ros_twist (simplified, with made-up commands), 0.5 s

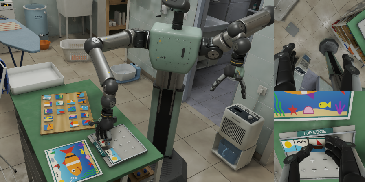R 613 -273 59, 10 -5 -99, -73 -68 -4, 33, tips 0 -26 145, 23 24 146, 0 24 147, -23 24 146. L 454 306 381, 0 0 -100, 0 -100 0, 126, tips 0 76 145, 23 -74 147, 0 -74 147, -23 -74 147. Base. Camera 1637 47 1003, -85 -14 -51, -20 98 7

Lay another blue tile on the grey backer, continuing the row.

right_twist: {linear: {x: 0.004, y: 0.010, z: -0.003}, angular: {x: -0.01, y: 0.01, z: 0.07}}
right_gripper: {position: 0.018}
right_thumb: {thumb_x: 0.000, thumb_y: 0.000, thumb_z: 0.000}
right_index: {index_x: 0.000, index_y: 0.000, index_z: 0.000}
right_middle: {middle_x: 0.000, middle_y: 0.000, middle_z: 0.000}
right_ring: {ring_x: 0.000, ring_y: 0.000, ring_z: 0.000}
left_twist: {linear: {x: -0.001, y: -0.001, z: 0.001}, angular: {x: 0.00, y: 0.00, z: 0.00}}
left_gripper: {position: 0.126}
left_thumb: {thumb_x: 0.000, thumb_y: 0.000, thumb_z: 0.000}
left_index: {index_x: 0.000, index_y: 0.000, index_z: 0.000}
left_middle: {middle_x: 0.000, middle_y: 0.000, middle_z: 0.000}
left_ring: {ring_x: 0.000, ring_y: 0.000, ring_z: 0.000}
cmd_vel: {linear: {x: 0.000, y: 0.000}, angular: {z: 0.000}}
